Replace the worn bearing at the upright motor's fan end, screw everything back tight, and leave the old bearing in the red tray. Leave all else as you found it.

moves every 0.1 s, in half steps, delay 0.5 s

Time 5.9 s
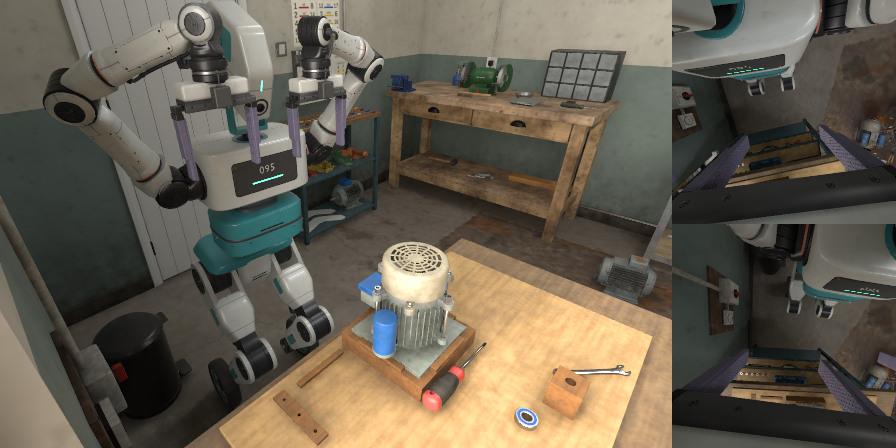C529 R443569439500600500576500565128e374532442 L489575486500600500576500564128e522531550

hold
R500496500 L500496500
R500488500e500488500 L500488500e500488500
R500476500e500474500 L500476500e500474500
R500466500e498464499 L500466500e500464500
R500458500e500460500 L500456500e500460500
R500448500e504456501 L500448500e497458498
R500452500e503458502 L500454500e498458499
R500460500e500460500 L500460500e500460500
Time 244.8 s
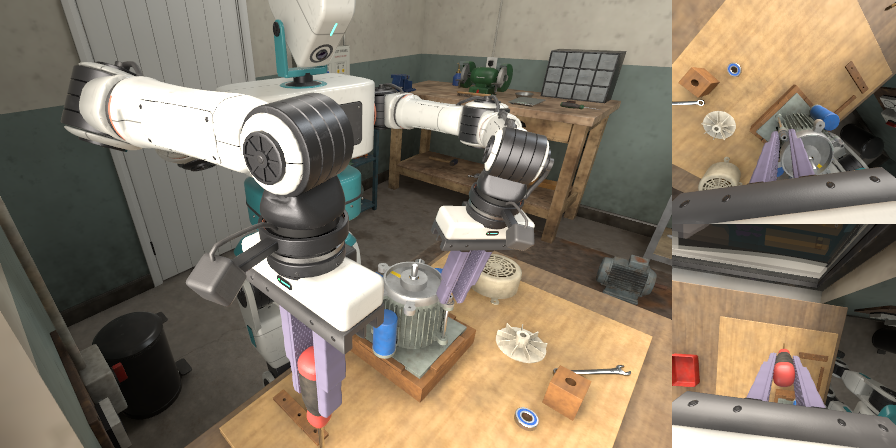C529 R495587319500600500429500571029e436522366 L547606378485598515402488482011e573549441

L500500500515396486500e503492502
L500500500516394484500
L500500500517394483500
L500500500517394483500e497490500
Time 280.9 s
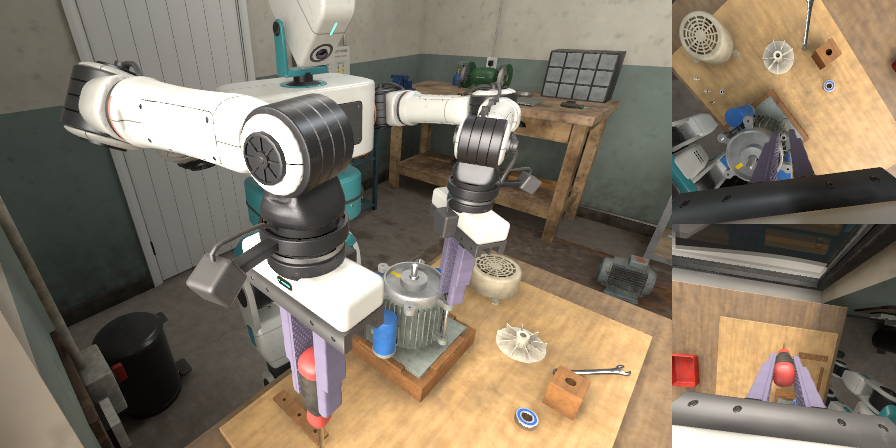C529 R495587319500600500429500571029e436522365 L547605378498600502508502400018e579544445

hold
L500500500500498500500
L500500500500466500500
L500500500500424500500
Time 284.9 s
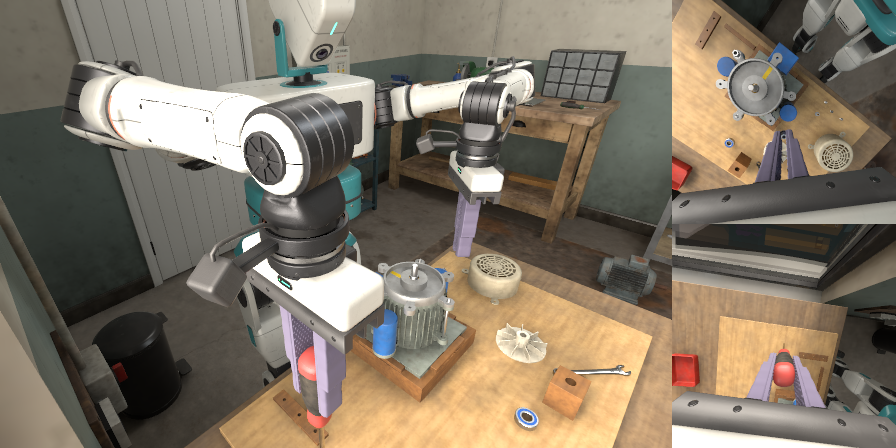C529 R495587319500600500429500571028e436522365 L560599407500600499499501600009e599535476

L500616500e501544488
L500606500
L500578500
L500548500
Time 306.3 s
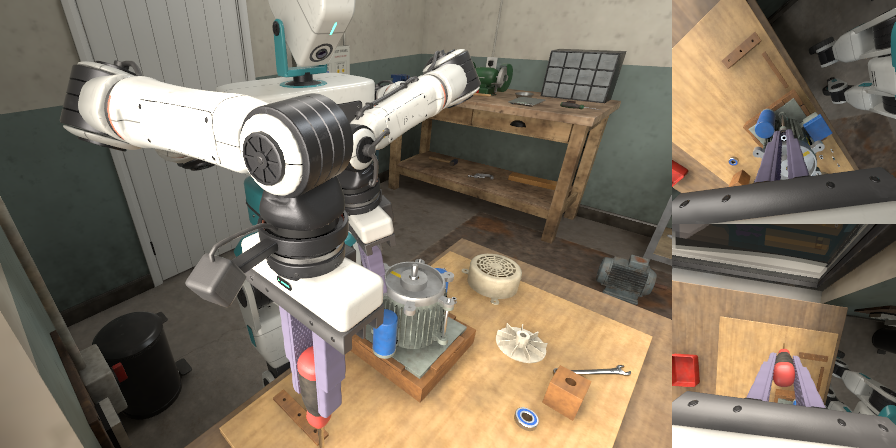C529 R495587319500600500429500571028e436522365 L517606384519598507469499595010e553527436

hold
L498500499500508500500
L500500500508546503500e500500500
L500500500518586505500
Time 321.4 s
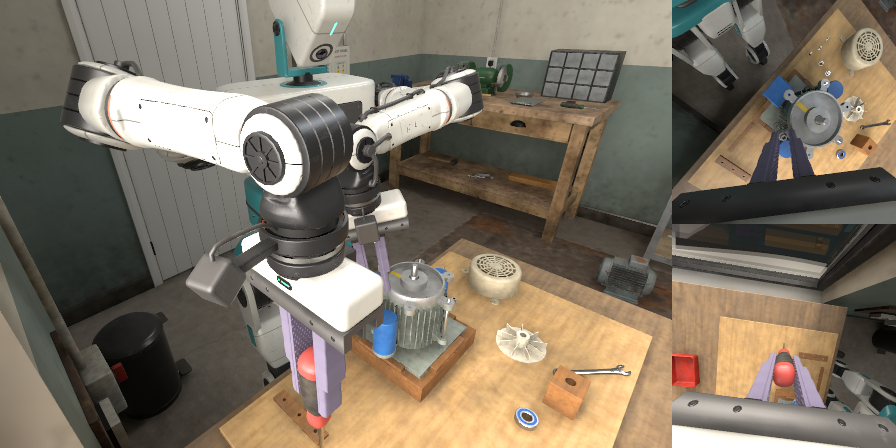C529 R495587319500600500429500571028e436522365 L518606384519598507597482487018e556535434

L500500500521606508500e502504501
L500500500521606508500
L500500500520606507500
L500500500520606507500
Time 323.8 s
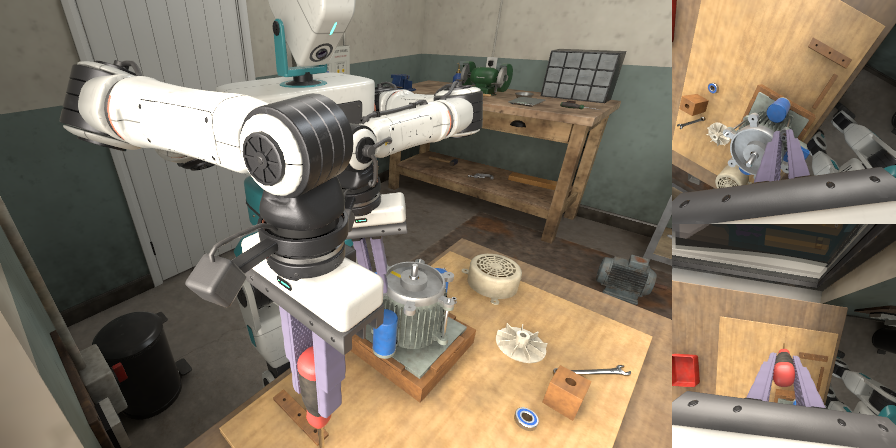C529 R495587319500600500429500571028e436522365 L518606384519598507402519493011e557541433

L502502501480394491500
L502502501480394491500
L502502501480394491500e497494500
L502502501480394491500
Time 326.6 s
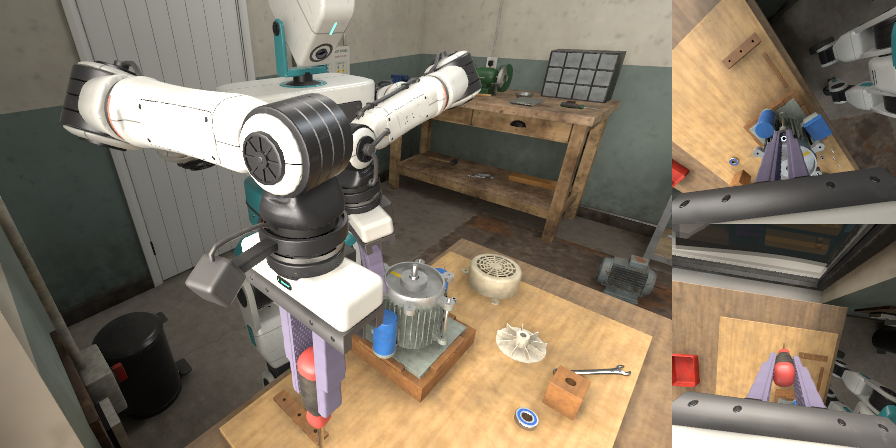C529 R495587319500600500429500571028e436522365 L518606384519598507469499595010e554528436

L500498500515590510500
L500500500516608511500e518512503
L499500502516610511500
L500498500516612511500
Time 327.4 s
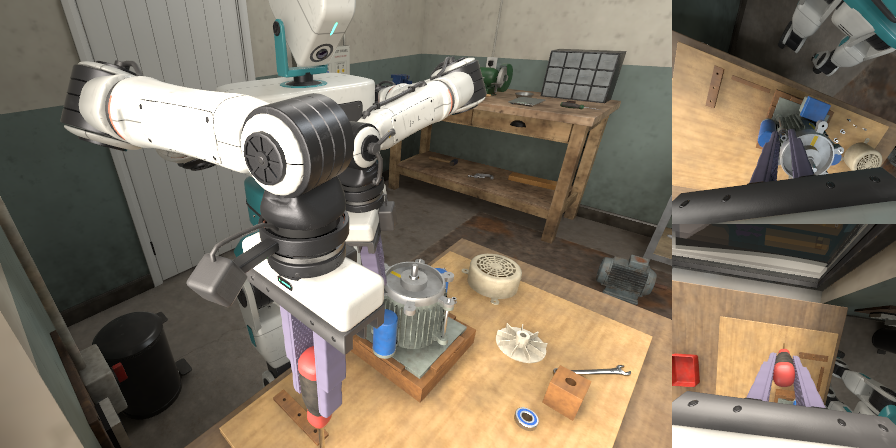C529 R495587319500600500429500571028e436522365 L518605384516599505546488588018e558531436

L500500500509614509500e515512503
L500500500509614509500
L500498500509612509500
L500500500507612507500e510510502
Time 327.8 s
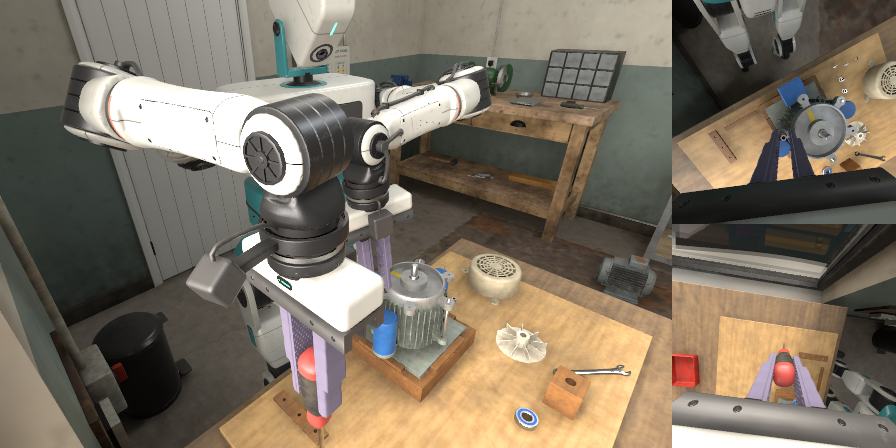C529 R495587319500600500429500571028e436522366 L518605384512599505597488521018e561534436

L500500500505614506500
L499500502505614506500
L500498500504612508500e513508506
L501498498503612507500
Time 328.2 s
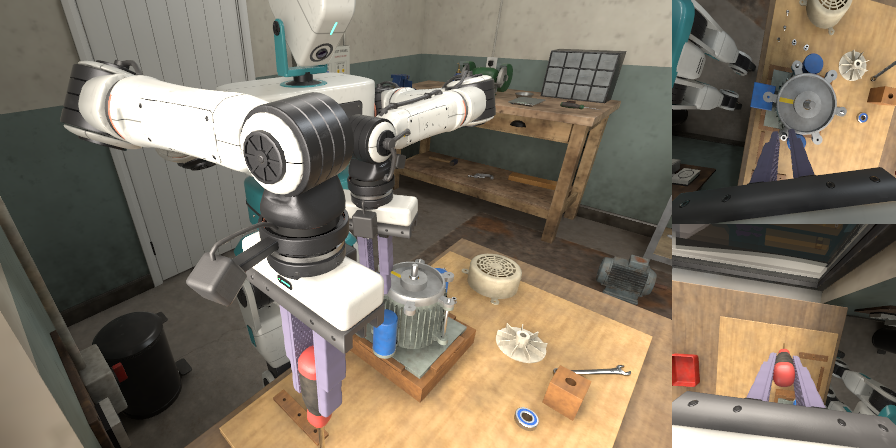C529 R495587319500600500429500571028e436522365 L518605384508600503579496439018e564538437

L500500500501614506500
L499500502499614504500
L500498500499606504482e509508504
L500498500499564504500
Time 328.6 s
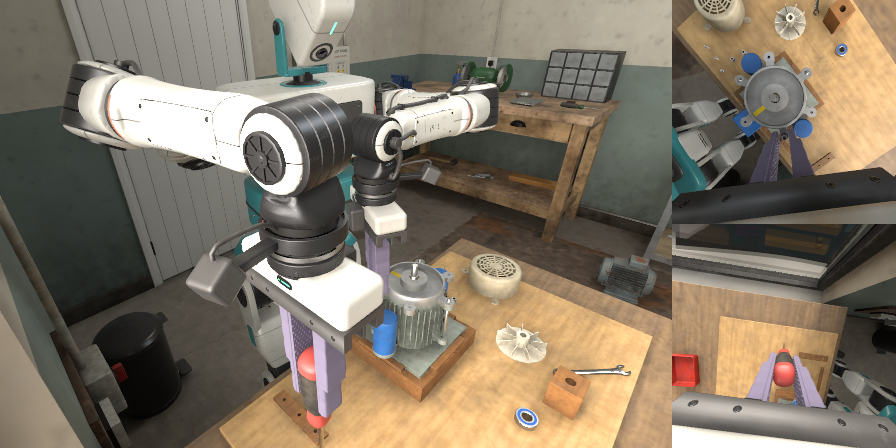C529 R495587319500600500429500571028e436522365 L518605384504600502505501400018e567540438

L500500500499522502500
hold
hold
hold
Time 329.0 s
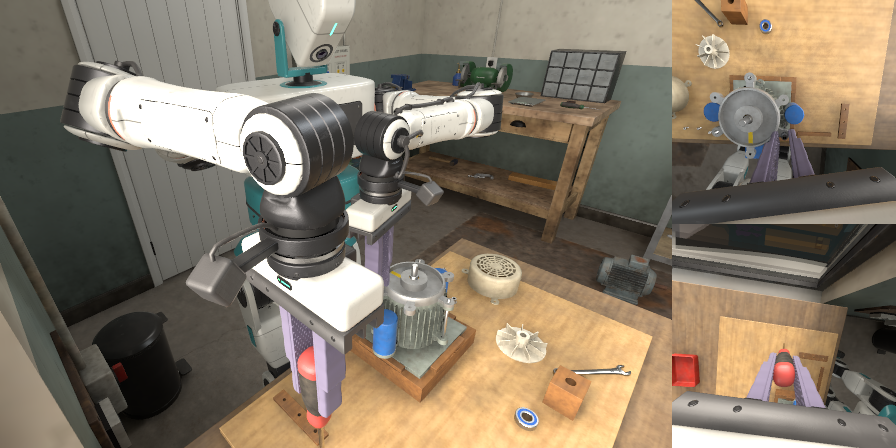C529 R495587319500600500429500571028e436522366 L518605384501600500428500430018e569543439

L502500501500492500500
L502500501500456500500
L502500501500418500500e497492498
L502500501501402498500
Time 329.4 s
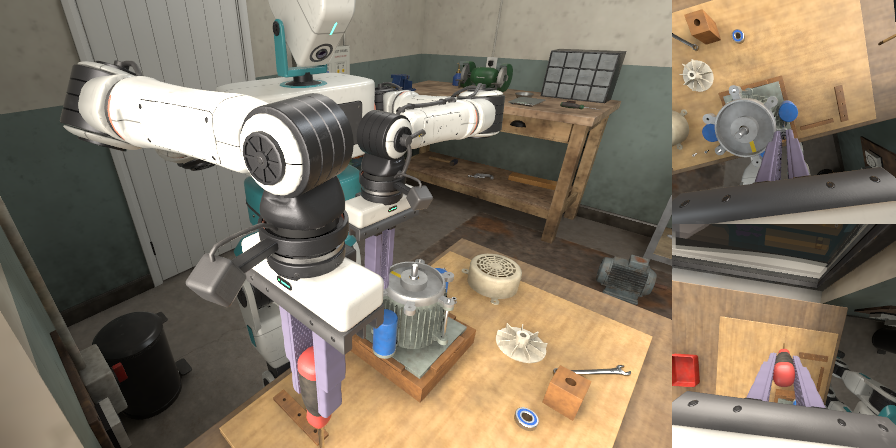C529 R495587318500600500429500571028e436522365 L517605384500600500422499438009e569543439

L502500501502398501500
L502500501502398501500e499488502
L502500501500398500500
L502502501501398498500
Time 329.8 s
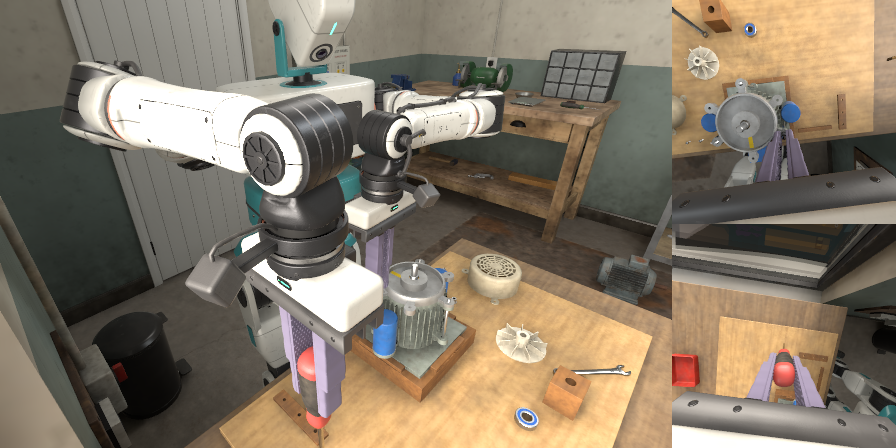C529 R495587319500600500429500571028e436522365 L517605384500600499445499416009e570542439

L502502501501400498500e497490500
L502502501500400500500
L502502501502398501500
L502502501502398501500e498484503
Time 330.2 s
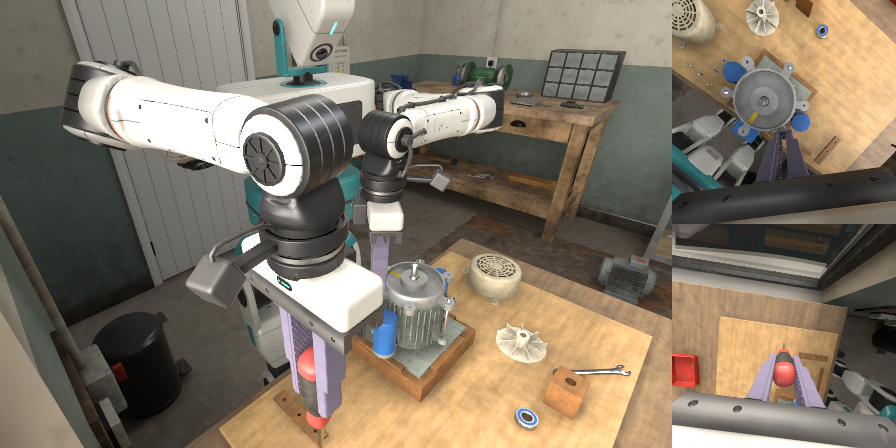C529 R495587319500600500429500571028e436522365 L517605384499600499520499402009e569541439

L502502501501400498500
L502502501501400498500
L502502501500398500500
L502502501500398500500
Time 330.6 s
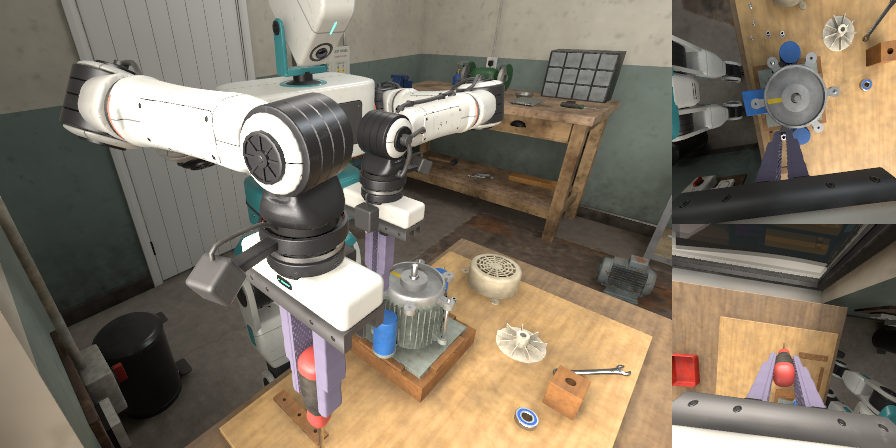C529 R495587319500600500429500571028e436522365 L517605384499600499583500444009e569539440

L502502501502400501500e496484502
L502502501502400501500
L502502501500406500500
L502500501500442500500
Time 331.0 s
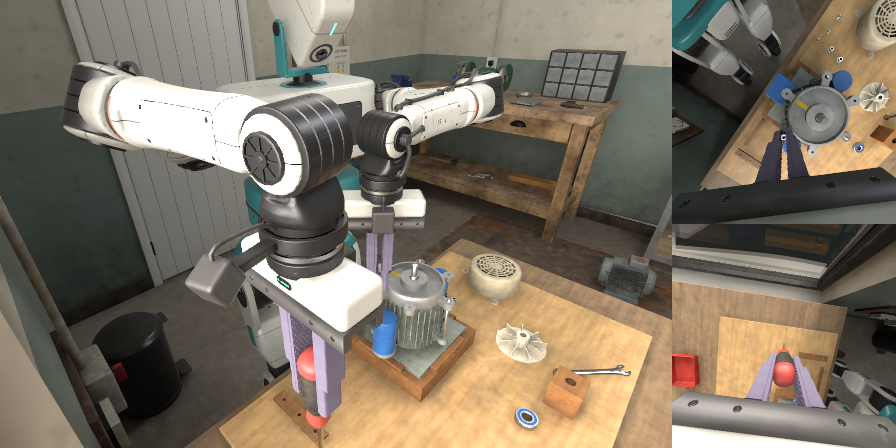C529 R495587319500600500429500571028e436522366 L517605384500600499598500518009e569536440

L502498501500480500500
L502496501
hold
hold
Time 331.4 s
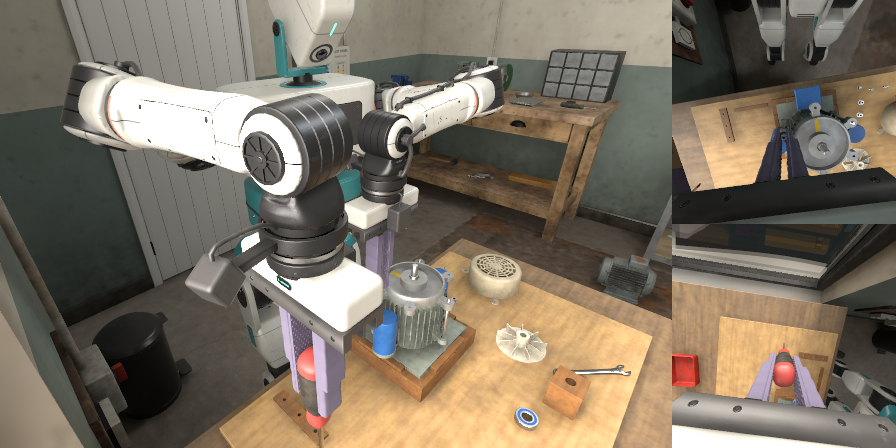C529 R495587319500600500429500571028e436522366 L518605384500600499559501580009e568533440

hold
L502482501
L502462501
L505442503
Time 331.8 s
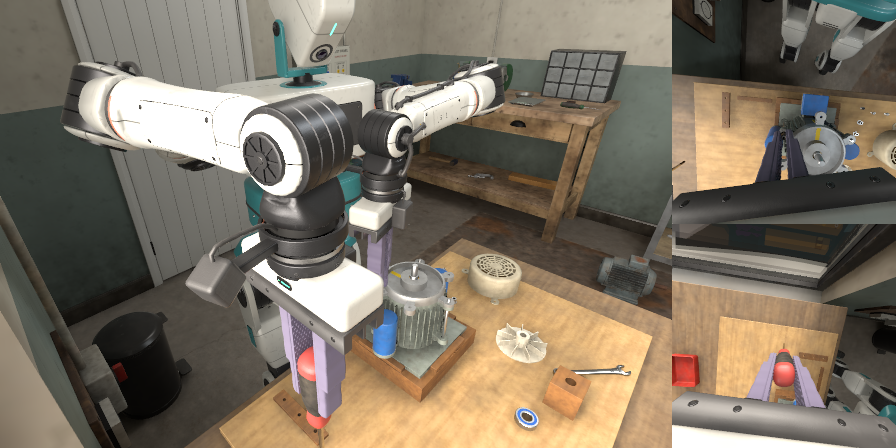C529 R495587319500600500429500571028e436522366 L517604384500600499552501586009e568533441

L516434509e506466516
L546450525e531470532
L576474541e560486550
L597490553e576498566
L606498557e576504573
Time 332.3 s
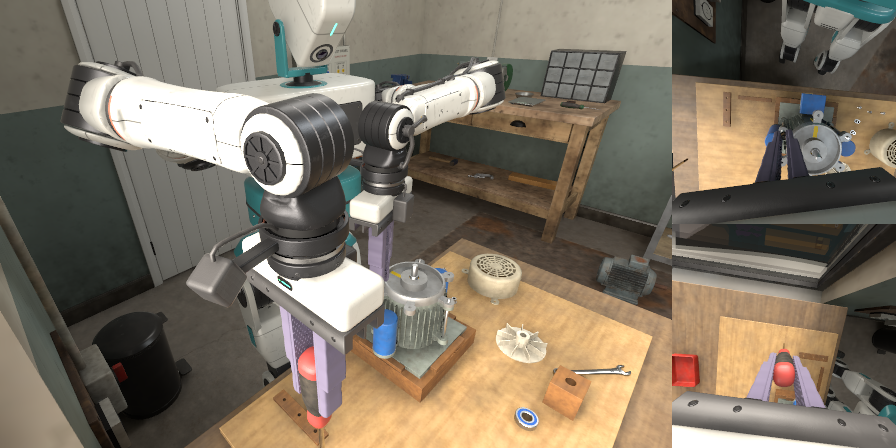C529 R495587319500600500429500571028e436522366 L518599385500600499552501585009e568529442

L608500559
L608502559
L608504559
L605510556e547516582
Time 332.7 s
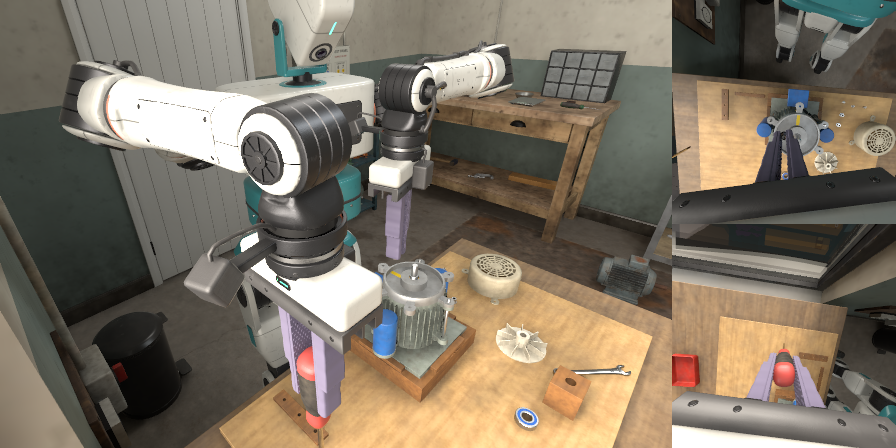C529 R495587319500600500429500571028e436522365 L530589391500600499552501585009e580525453

L589536550e537522570
L568564538
L541594521
L517614507
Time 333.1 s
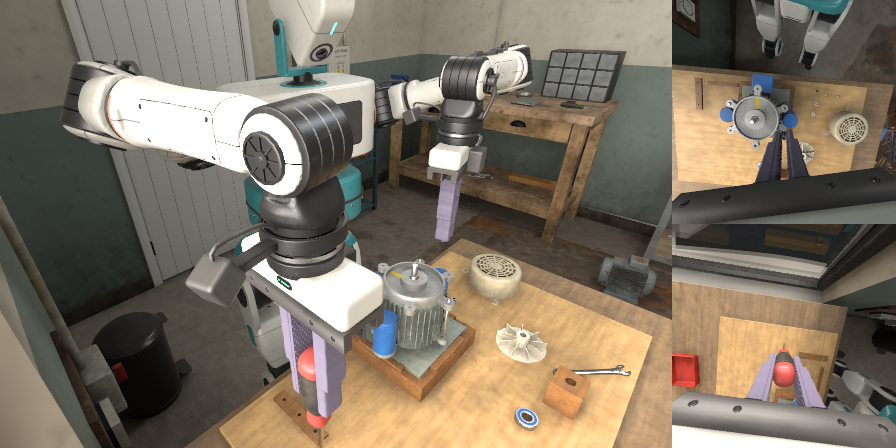C529 R495587319500600500429500571028e436522365 L554590404499600499552501585009e595529471

L504622501e506546492
L500622500
L498618499
L498610499
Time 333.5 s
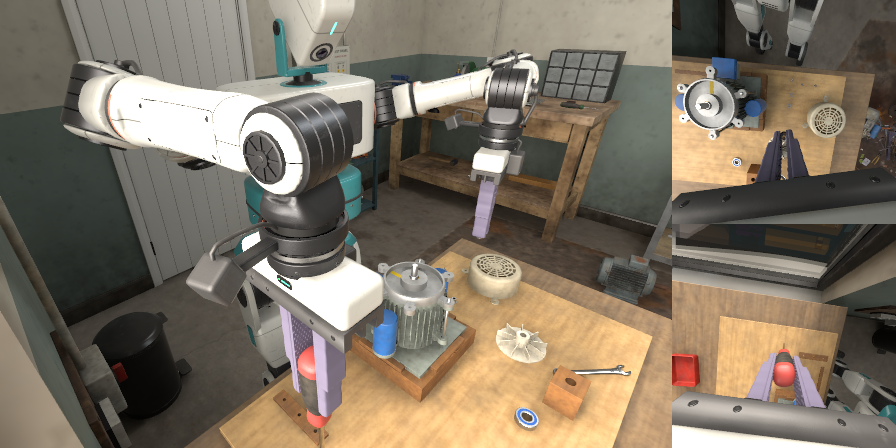C529 R495587319500600500429500571028e436522365 L573600414499600499552501585009e603537484

L498582499
L500550500
L500530500
L500518500
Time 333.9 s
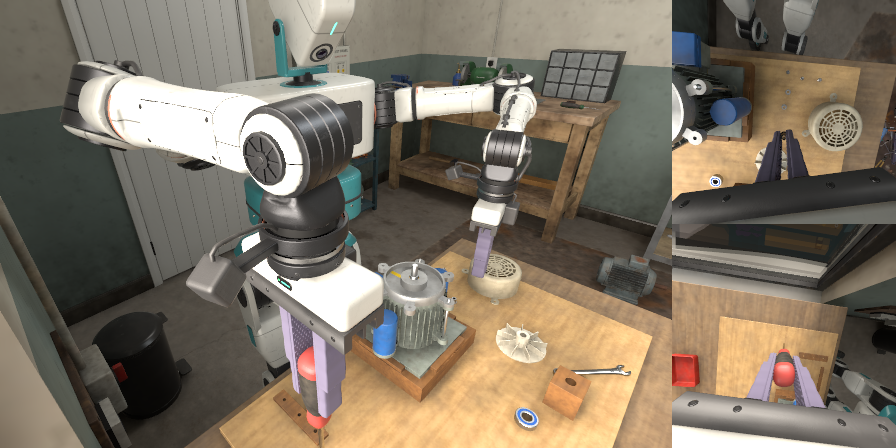C529 R495587319500600500429500571028e436522365 L574627414500600500552500585009e604548482

L500508500
hold
hold
L502506501500500500510
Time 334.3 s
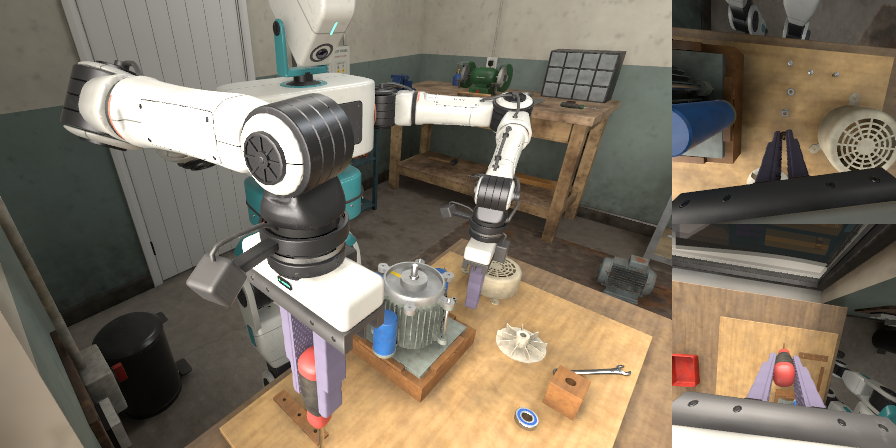C529 R495587319500600500429500571028e436522365 L573643414500600500552500585009e603555480

L502506501500500500509
hold
L500504500
L498490499e500488497
L500476500
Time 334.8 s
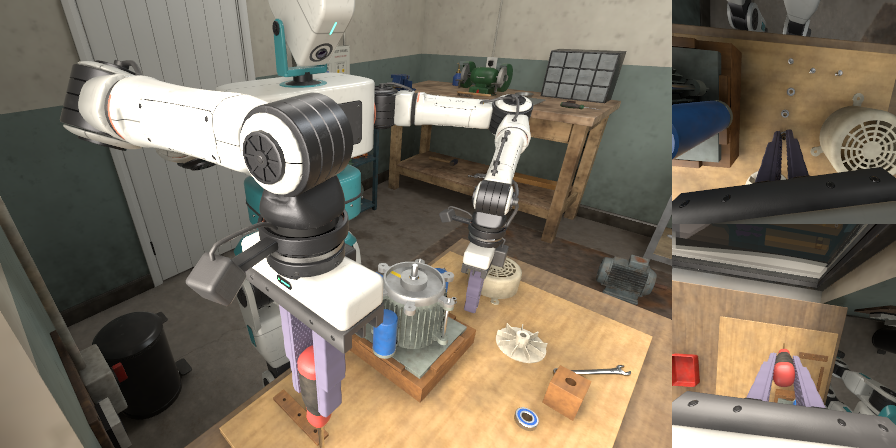C529 R495587319500600500429500571028e436522365 L573644414500600499552501585009e603555480

L500452500
L500424500
L500400500
L500384500e497446508
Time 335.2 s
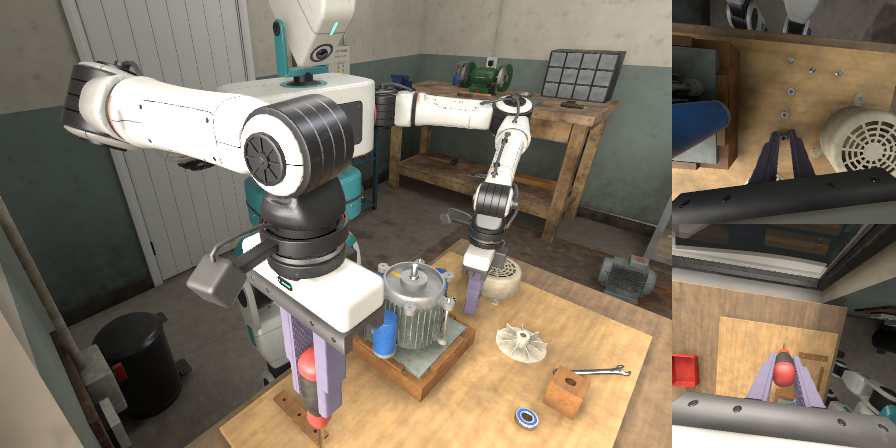C529 R495587319500600500429500571028e436522365 L573645414500600500552500585018e603555480

L500378500e496444509
L500376500e493446507
L491382496503500500540e487448494
L473392483503500500540e480450476
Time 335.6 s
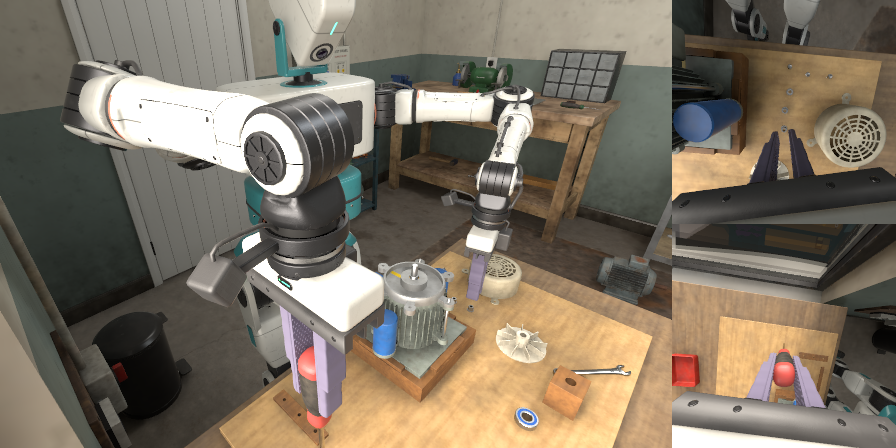C529 R495587319500600500429500571028e436522365 L573629414500600499552501585018e604548482

L447418468500500500540
L421452449500500500540
L403480439500500500538
L397494435e443480411
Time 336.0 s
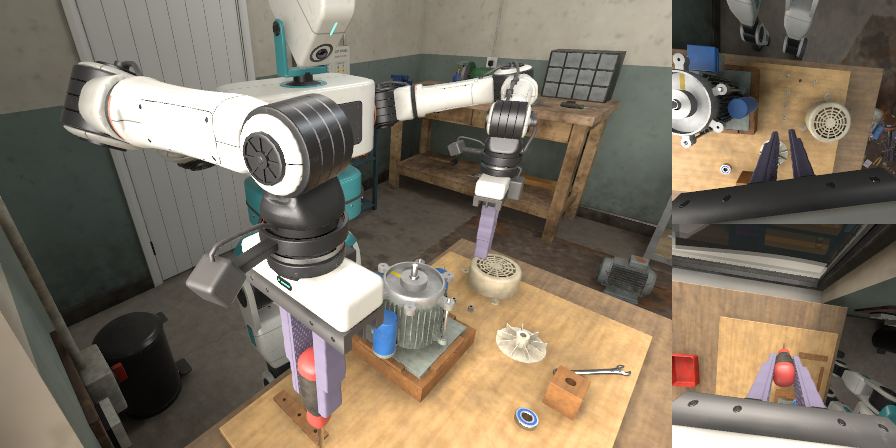C529 R495587319500600500429500571028e436522365 L573601414500600499552501585018e602536483

L400504437e438486415
L405510443e437498422
L428530457e453510442
L461558475499500502500e479522468
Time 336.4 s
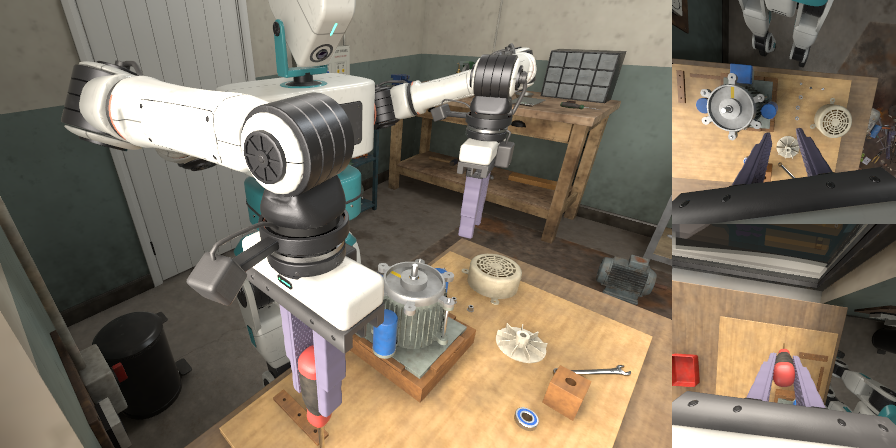C529 R495587319500600500429500571028e436522366 L556589404500600500552500585058e594528469

L487570491
L498560499
L500542500
L500530500
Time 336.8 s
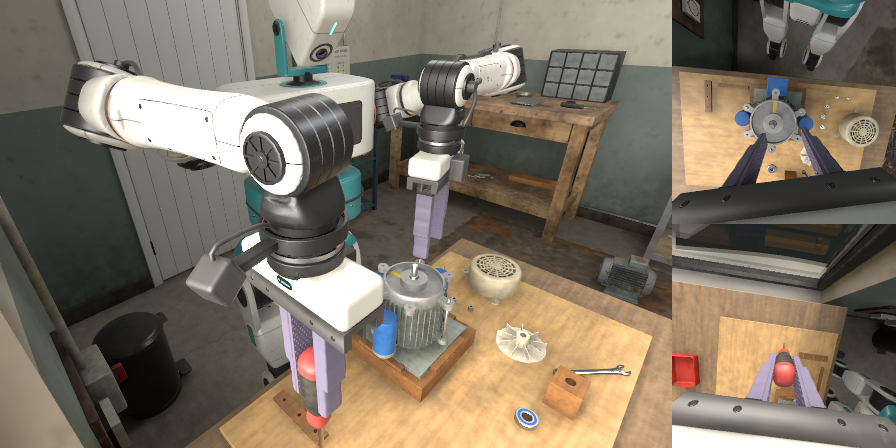C529 R495587318500600500429500571028e436522365 L536592392500600500552500585062e581527452

L500518500500500500460
L502506501500500500460
L500502500500500500460
L500500500
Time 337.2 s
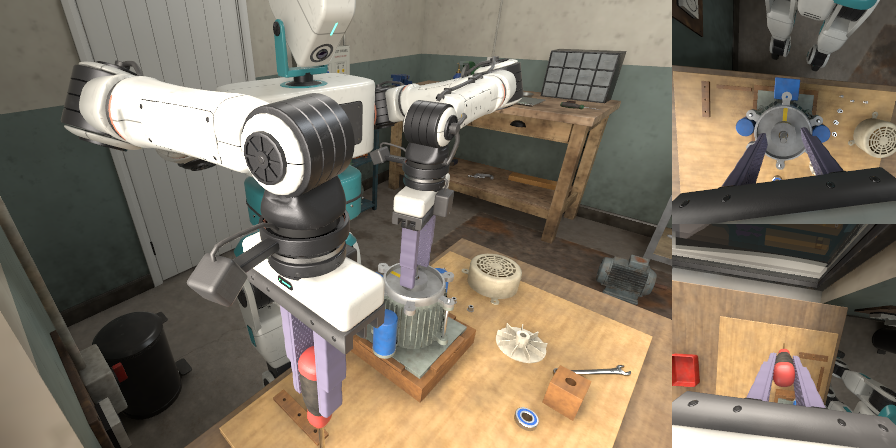C529 R495587319500600500429500571028e436522366 L534605391500600500552500585062e581533450

L500500500500500500460
L500500500500500500490
L500500500500500500490
L500500500500500500490
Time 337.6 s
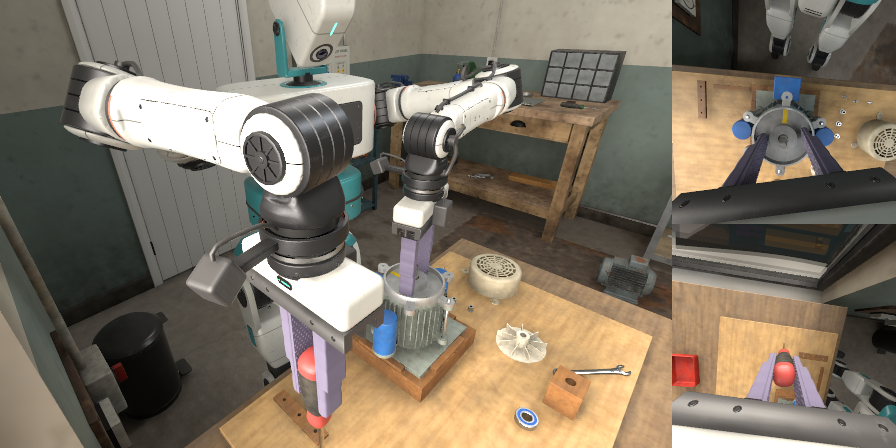C529 R495587319500600500429500571028e436522366 L535607391500600500552500585054e581534450

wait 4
L500486500
L500470500
L500452500
L502438501
L502432501
L506436499e491466509
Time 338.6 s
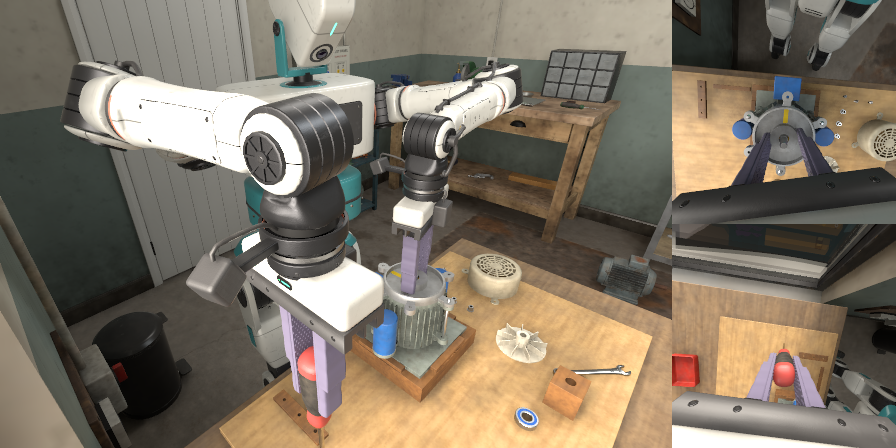C529 R495587319500600500429500571028e436522366 L534606391500600500552500585047e581534450

L525456503
L553478508
L585492511
L609498515
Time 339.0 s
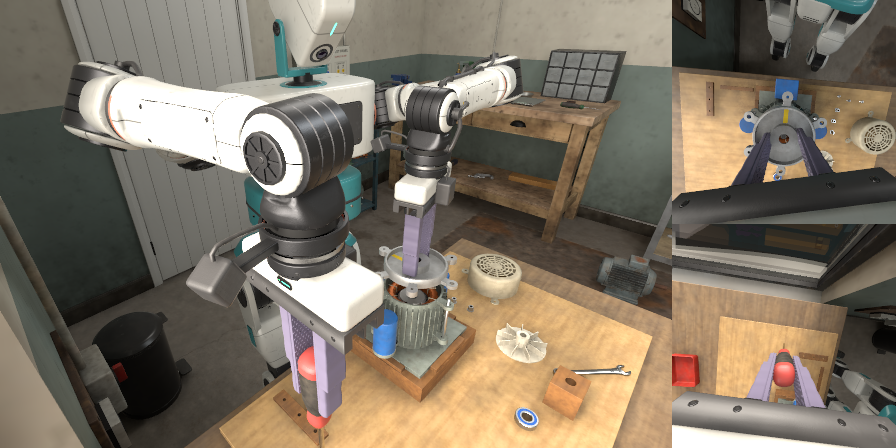C529 R495587319500600500429500571028e436522366 L535594391500600500552500585047e580529451

L617500518e545510551
L619500518e539508549
L618498517e532510545
L618498517e525510537
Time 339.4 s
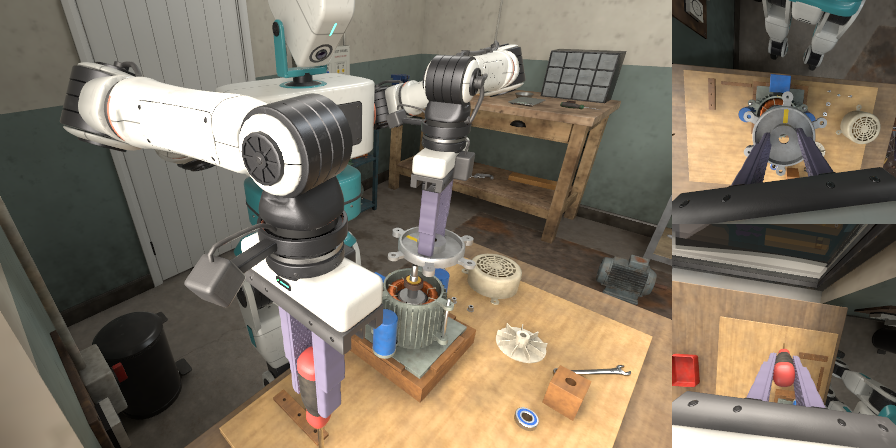C529 R495587319500600500429500571028e436522366 L546588392500600500552500585047e584527457

L621498516e520510534
L621498516e516508526
L618498517
L618500517
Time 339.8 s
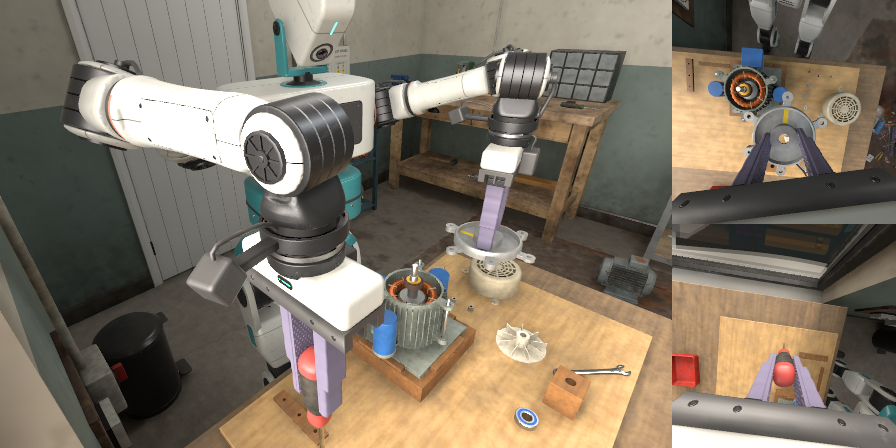C529 R495587319500600500429500571028e436522365 L572588396499600500552501585047e594530467

L613514516
L603530514
L575562508
L545592505e509538501
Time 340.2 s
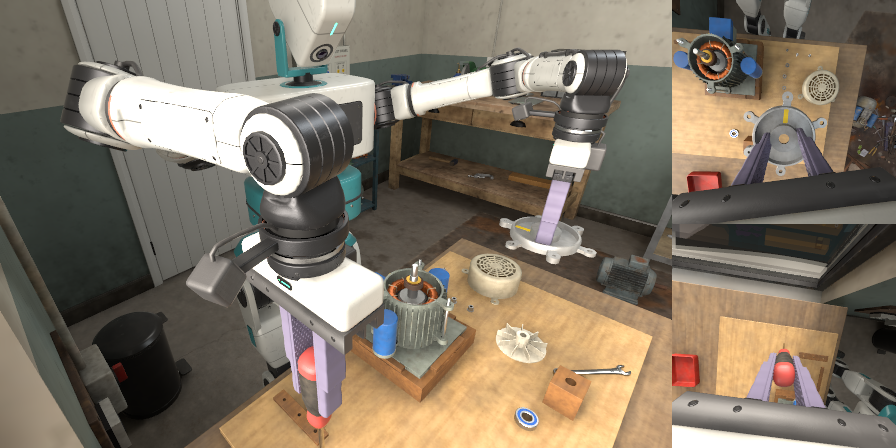C529 R495587319500600500429500571028e436522365 L599588399499600500552500585047e597532473

L520610502e510540507
L504614498
L498618499
L498616499
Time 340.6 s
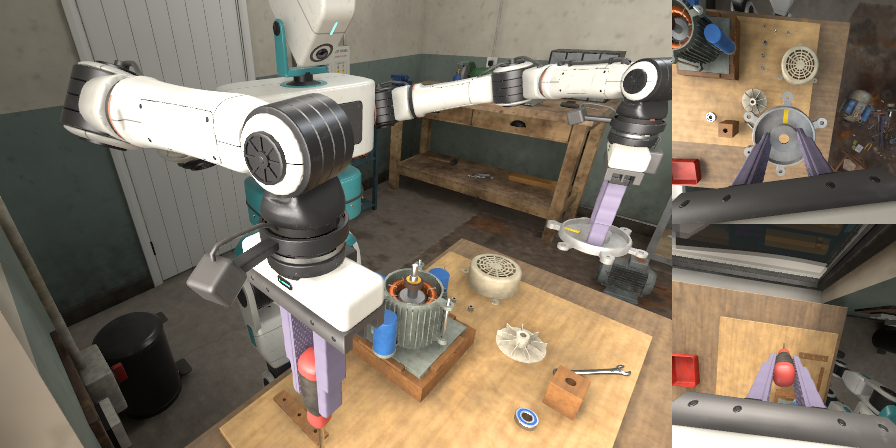C529 R495587319500600500429500571028e436522365 L621596402499600500552501585047e599538473

L498606499
L498590499e495536494
L500560500
L498532499
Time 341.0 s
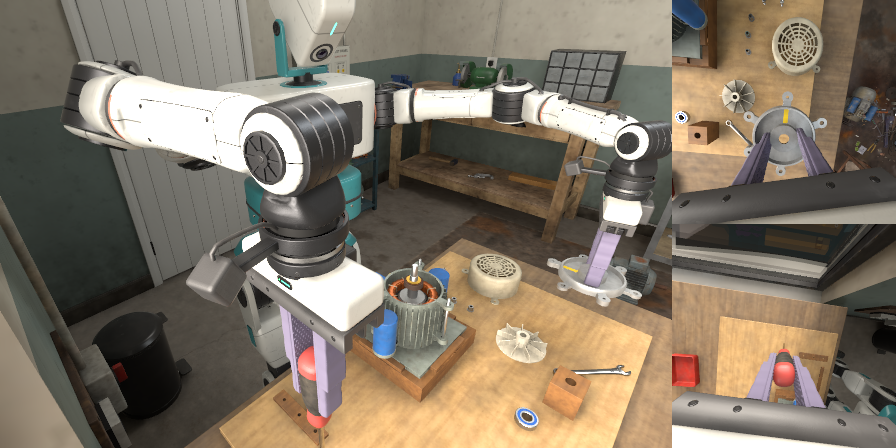C529 R495587319500600500429500571028e436522366 L624622402500600500552500585047e601549474

L500512500
L499502502
hold
hold
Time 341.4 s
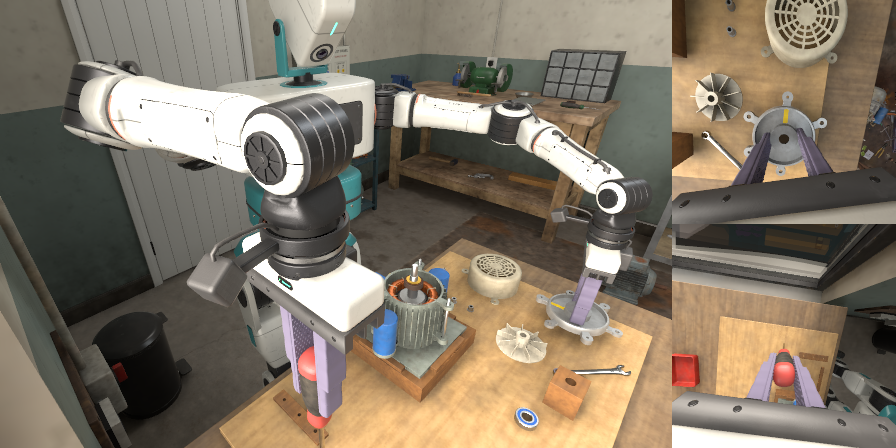C529 R495587319500600500429500571028e436522365 L624642402500600500552500585047e600558472

L499504502500500500515
hold
hold
hold
L502502501
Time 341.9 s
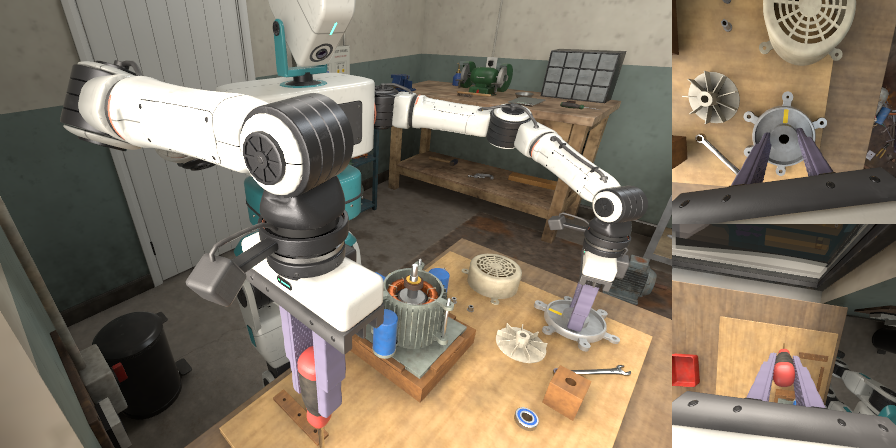C529 R495587319500600500429500571028e436522365 L624643402500600500552500585047e600558472

hold
L502494501
L502482501
L501456498
L498426499
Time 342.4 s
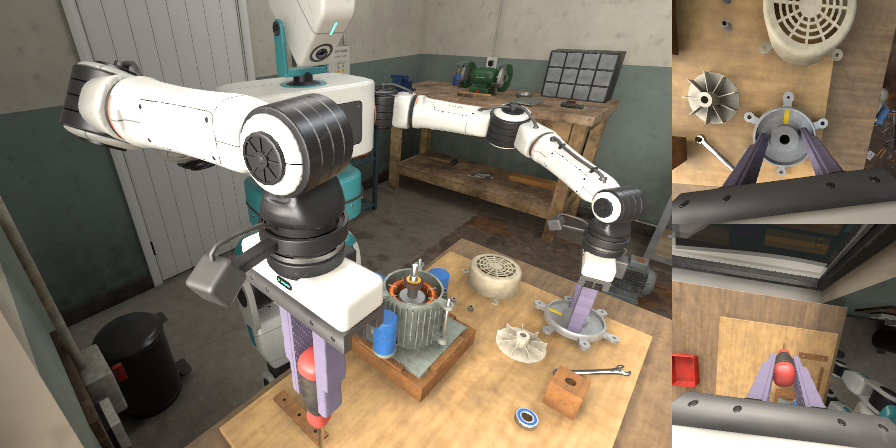C529 R495587319500600500429500571028e436522365 L623643402500600500552500585062e600559472

L498400499
L500384500e501446506
L500376500e496442502
L500376500e491442496
L488382499502500501470
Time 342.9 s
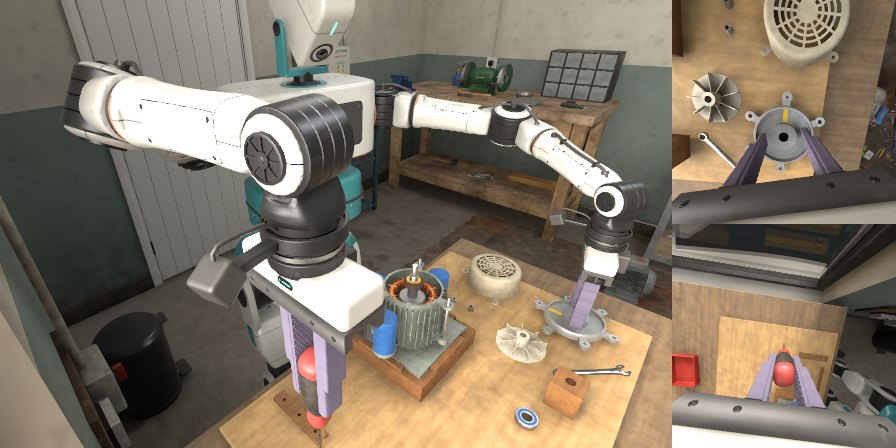C529 R495587319500600500429500571028e436522365 L624637402500600500552500585062e601554473

L466392496
L435420491500500500500
L404456487
L385480483e494480498
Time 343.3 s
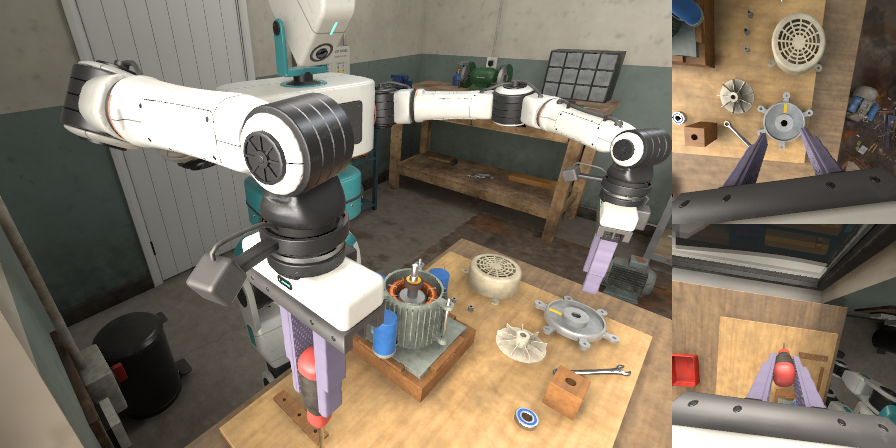C529 R495587319500600500429500571028e436522365 L624611402500600500552500585062e600542474

L378494483e491482489
L375500483e488488482
L375502483e484490474
L375500483e478488465
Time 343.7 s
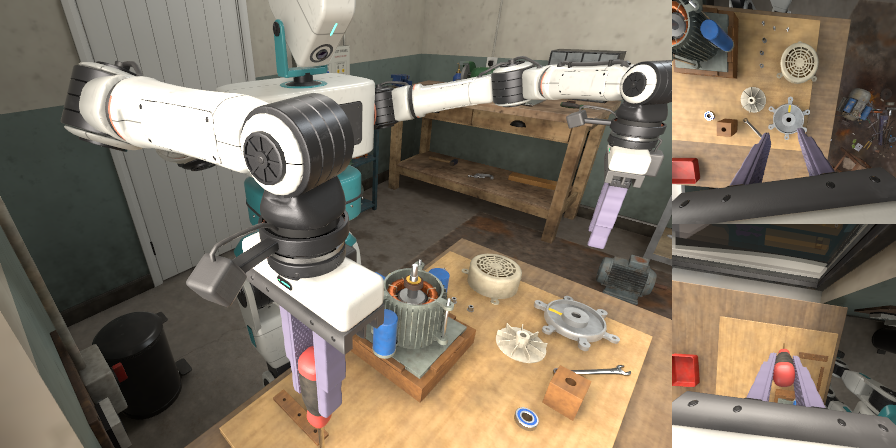C529 R495587319500600500429500571028e436522366 L613590401500600499552500585032e598534474

L376500482e473488459
L376500482e466488454
L375500483e460488450
L379502484e455488449
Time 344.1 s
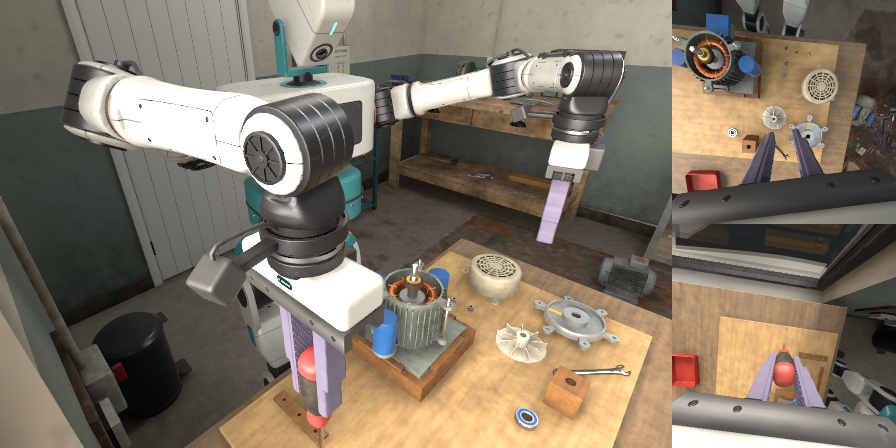C529 R495587319500600500429500571028e436522365 L586588397501600500552500585032e596531471

L384502485
L409516487
L447540492
L481558496
